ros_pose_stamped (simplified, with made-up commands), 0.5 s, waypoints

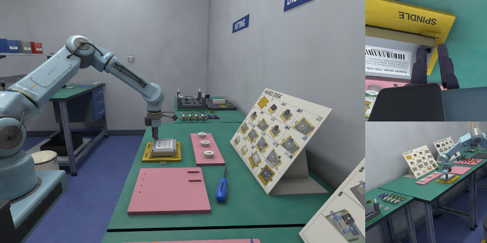R 421 -403 872, 0 -1 -100, 91 41 0, 16. Base. Camera -508 -495 1219, 96 -3 -29, -3 -100 0
pose: {position: {x: 0.4206, y: -0.4028, z: 0.8715}, orientation: {x: 0.545, y: 0.838, z: -0.003, w: 0.001}}
gripper: {position: 0.0160}
base: {forward: 0.0000, left: 0.0000, turn_left: 0.000}

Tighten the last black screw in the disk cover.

pose: {position: {x: 0.4241, y: -0.4080, z: 0.8737}, orientation: {x: 0.097, y: 0.995, z: -0.003, w: 0.002}}
base: {forward: -0.0007, left: 0.0000, turn_left: 0.000}
